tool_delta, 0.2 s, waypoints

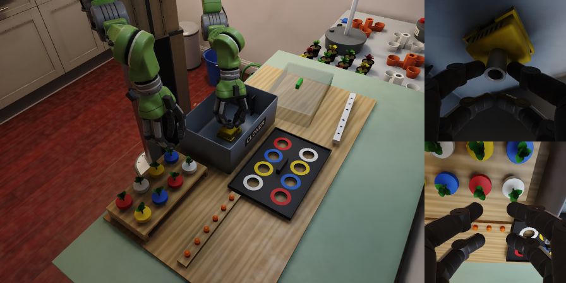R -129 575 587, 19 98 -10, 50 0 87, 23, tips 18 -19 147, 18 20 147, -18 19 146, -18 -19 146. L 40 698 778, 3 93 -36, 93 11 36, 21, tips 18 19 146, 18 -18 146, -18 -8 143, -18 9 143. Base. Camera 774, -2 71 71, 100 3 0

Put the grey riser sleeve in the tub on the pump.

R500500500500500500501t500500500i500500500m500500500r500500500 L495500487500500500507t500503500i500496500m500490502r500510502 B500500500
